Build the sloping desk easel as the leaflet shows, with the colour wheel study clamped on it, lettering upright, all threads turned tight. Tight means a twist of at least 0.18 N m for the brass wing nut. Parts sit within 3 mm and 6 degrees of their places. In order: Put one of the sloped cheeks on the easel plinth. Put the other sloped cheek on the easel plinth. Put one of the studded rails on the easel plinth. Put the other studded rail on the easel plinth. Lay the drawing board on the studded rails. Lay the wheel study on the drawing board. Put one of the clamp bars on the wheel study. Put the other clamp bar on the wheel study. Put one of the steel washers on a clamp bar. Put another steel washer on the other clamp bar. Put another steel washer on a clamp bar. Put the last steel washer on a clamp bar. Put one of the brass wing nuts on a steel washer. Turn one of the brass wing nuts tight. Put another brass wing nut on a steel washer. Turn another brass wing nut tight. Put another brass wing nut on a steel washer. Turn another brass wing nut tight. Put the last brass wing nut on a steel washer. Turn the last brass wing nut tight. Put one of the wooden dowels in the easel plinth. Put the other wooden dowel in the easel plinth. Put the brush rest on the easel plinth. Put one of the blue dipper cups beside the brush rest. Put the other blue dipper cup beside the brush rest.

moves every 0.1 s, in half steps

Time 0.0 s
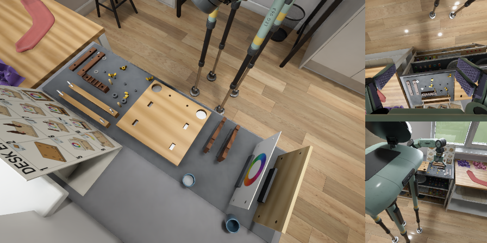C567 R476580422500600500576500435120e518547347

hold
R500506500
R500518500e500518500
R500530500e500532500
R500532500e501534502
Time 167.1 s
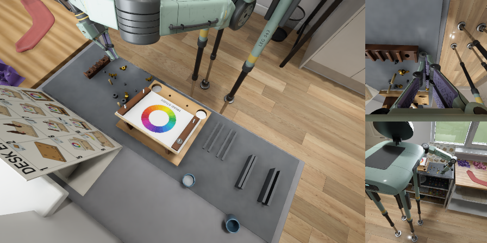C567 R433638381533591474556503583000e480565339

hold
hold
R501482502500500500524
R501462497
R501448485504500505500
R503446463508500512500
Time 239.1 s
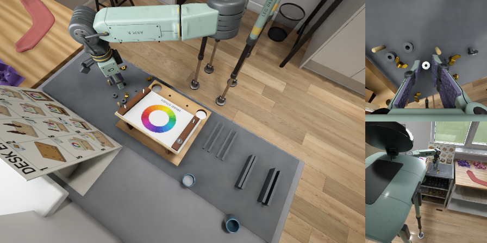C567 R444639347503600502451500587023e532573357

R500514500501506502500
R498508501
R500504500
hold
hold
R500500500500500500494
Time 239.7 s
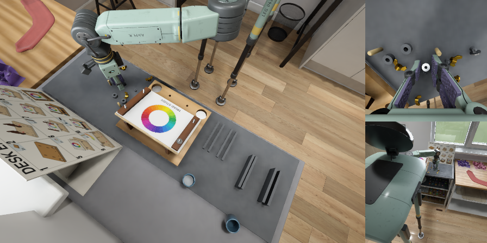C567 R444641347502600502452499588023e532574357

hold
hold
hold
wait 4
R500492500
R500486500498498501500
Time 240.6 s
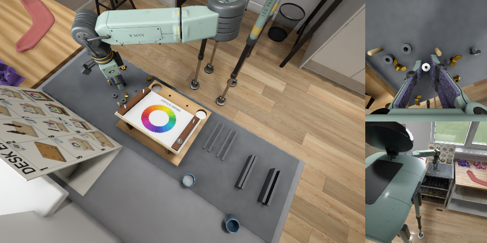C567 R444640347502600502452499588017e532574357

R503482501494496508500
R505486503489492516500
R511488503479486526500e567484486
R512492504473480534500
R515492506472478541500
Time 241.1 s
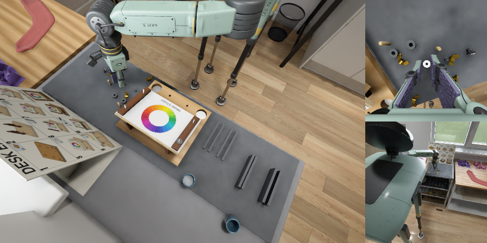C567 R446637348485598487443503582017e545570354

R515492508472478541500
R513496506477484533500
R508498506483488525500
R503500503492492515500
R501500502
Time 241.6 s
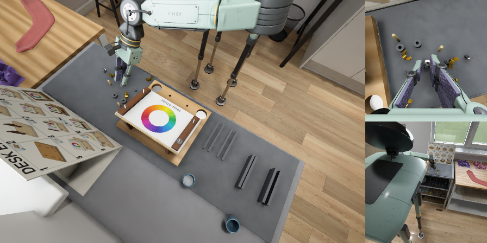C567 R448636350463587466432500573017e558566354

R500502500500500500500
hold
R499500498501502497506
R496500495510508486500
R492502494518516473500
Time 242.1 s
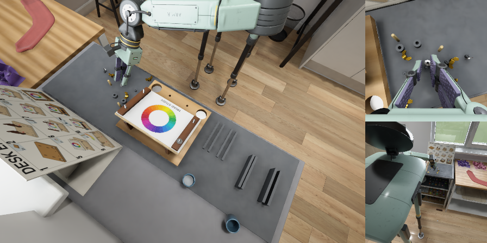C567 R448636349466589469433501575020e557566354

R485504494525522462500
R484504495530526456500
R484504495530526456500
R486504496527524461500
R491510499519516475500
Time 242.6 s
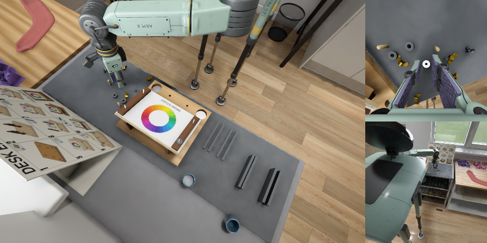C567 R444637348496600497451501587023e537570356

R496516499508510487500
R499520498
R499516498499500498500
R500510500
hold
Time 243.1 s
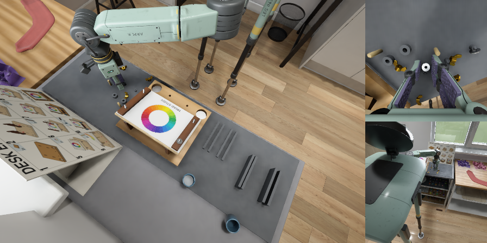C567 R444641348503600502455500589023e532573357

hold
R502500499500500500492
hold
hold
hold
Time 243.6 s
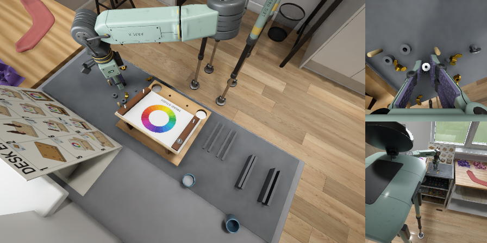C567 R444641348503600501455500589016e532573357

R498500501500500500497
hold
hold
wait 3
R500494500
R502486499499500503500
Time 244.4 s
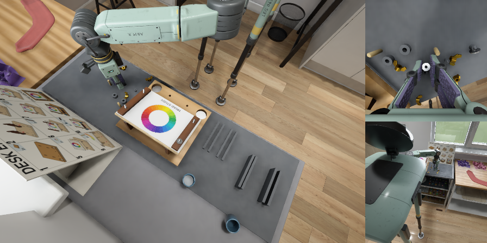C567 R444641348503600502455500589016e532573357

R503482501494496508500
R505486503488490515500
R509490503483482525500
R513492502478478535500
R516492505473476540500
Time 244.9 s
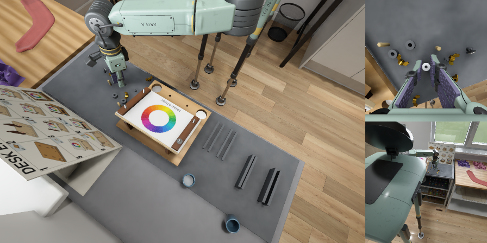C567 R446637348486598488445502584016e544568355

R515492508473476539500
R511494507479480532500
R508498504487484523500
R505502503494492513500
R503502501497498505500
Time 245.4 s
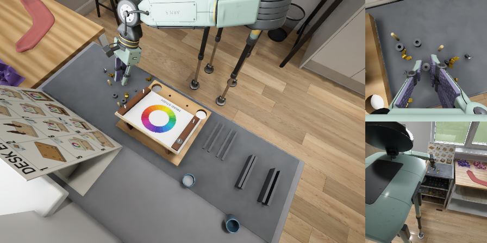C567 R449636349466589469432500574017e557563355

R500500500
hold
R500502500
R500508500
R502516499
